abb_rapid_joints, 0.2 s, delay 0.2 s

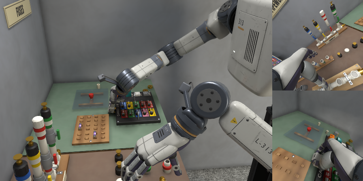R joints 40 36 -61 94 14 -105 140, 561 -293 36, 31 0 -95, 0 -100 0, 13, tips 15 27 125, 15 66 126, 6 44 69, -10 41 61, -21 40 55. L joints 16 53 -11 130 41 -89 37, 471 297 204, 0 1 -100, -100 0 0, 96, tips 15 12 123, 21 -106 124, 4 -106 125, -13 -107 122, -28 -104 102. Torso joints 752. Base. Camera 557 707 629, -10 -88 -46, -99 11 0
T_ROB_R: MoveAbsJ [40.2,36.4,-60.6,93.8,14.5,-104.9,139.6], vmax, fine, tool0;
T_ROB_R: g_MoveTo 13.1;
T_ROB_R: Set_thumb [14.9,27.0,124.7];
T_ROB_R: Set_index [15.3,66.3,125.6];
T_ROB_R: Set_middle [6.3,43.7,68.7];
T_ROB_R: Set_ring [-9.7,41.1,60.8];
T_ROB_R: Set_little [-21.1,40.3,55.1];
T_ROB_L: MoveAbsJ [15.6,53.3,-11.3,130.4,41.1,-88.9,37.3], vmax, fine, tool0;
T_ROB_L: g_MoveTo 96.0;
T_ROB_L: Set_thumb [15.0,12.0,123.1];
T_ROB_L: Set_index [21.1,-105.7,124.2];
T_ROB_L: Set_middle [4.0,-106.2,125.3];
T_ROB_L: Set_ring [-12.5,-106.9,121.5];
T_ROB_L: Set_little [-28.1,-104.4,102.2];
Set_torso [752.0];
Set_base [0.0,0.0,0.0];

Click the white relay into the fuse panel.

T_ROB_R: MoveAbsJ [43.8,34.2,-59.3,89.6,22.8,-112.6,130.5], vmax, fine, tool0;
T_ROB_R: g_MoveTo 0.0;
T_ROB_R: Set_thumb [15.1,31.7,123.9];
T_ROB_R: Set_index [15.1,62.2,124.8];
T_ROB_R: Set_middle [6.2,43.7,69.1];
T_ROB_R: Set_ring [-9.9,40.7,61.1];
T_ROB_R: Set_little [-20.7,40.3,55.2];
T_ROB_L: MoveAbsJ [15.6,53.4,-11.3,130.3,41.2,-88.8,37.2], vmax, fine, tool0;
Set_base [0.0,-0.1,0.0];
